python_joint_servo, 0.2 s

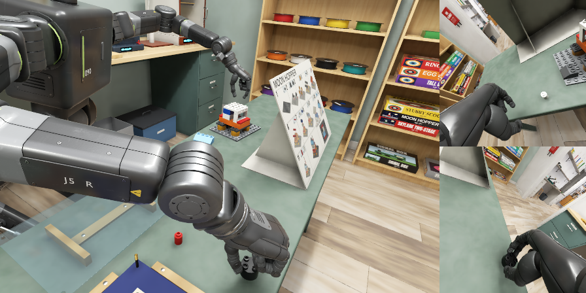R joints 93 74 -95 78 103 -44 -20, 564 -483 802, 0 0 -100, 95 30 0, 25, tips 15 26 124, 24 66 125, 6 66 125, -10 40 64, -21 39 58. L joints 116 66 -121 96 81 -39 23, 577 369 821, 0 0 -100, -98 21 0, 17, tips 15 -25 124, 15 -69 125, 6 -44 74, -10 -40 66, -21 -39 60. Torso joints 190. Base. Camera 492 -760 1173, 1 87 -49, 100 3 8
right.servo_j([1.626, 1.294, -1.658, 1.353, 1.806, -0.759, -0.354])
right.gripper.move(0.025)
right.move_thumb(0.015, 0.026, 0.124)
right.move_index(0.024, 0.066, 0.125)
right.move_middle(0.006, 0.066, 0.125)
right.move_ring(-0.010, 0.040, 0.064)
right.move_little(-0.021, 0.039, 0.058)
left.servo_j([2.031, 1.146, -2.110, 1.668, 1.418, -0.687, 0.409])
left.gripper.move(0.017)
left.move_thumb(0.015, -0.025, 0.124)
left.move_index(0.015, -0.069, 0.125)
left.move_middle(0.006, -0.044, 0.074)
left.move_ring(-0.010, -0.040, 0.066)
left.move_little(-0.021, -0.039, 0.060)
torso.move(0.190)
base.move(0.000, 0.000, 0.000)

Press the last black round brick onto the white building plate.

right.servo_j([1.754, 1.312, -1.629, 1.541, 1.619, -0.889, -0.055])
right.gripper.move(0.010)
right.move_thumb(0.017, 0.043, 0.120)
right.move_index(0.022, 0.055, 0.123)
right.move_middle(0.006, 0.060, 0.123)
right.move_ring(-0.010, 0.040, 0.061)
right.move_little(-0.020, 0.039, 0.056)
left.servo_j([2.031, 1.147, -2.110, 1.667, 1.419, -0.687, 0.408])
left.move_middle(0.006, -0.044, 0.075)
left.move_little(-0.021, -0.039, 0.059)
